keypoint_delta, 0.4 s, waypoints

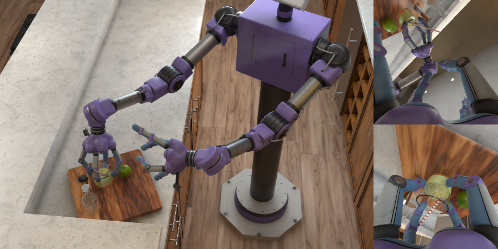R -411 1512 1182, -3 91 -41, 100 0 -8, 73, tips 0 -46 178, 48 0 178, 0 47 178, -52 0 179. L -211 1307 1105, -94 17 30, -30 4 -95, 30, tips 0 25 179, 146 0 158, 0 -25 179, -144 0 160. Camera 1605, -3 72 69, 100 4 0

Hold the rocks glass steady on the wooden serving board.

R497500502514500499486500502t500508498i488500496m500488496r514500496 L500499500499502496501502505t500501500m500500500r497500498
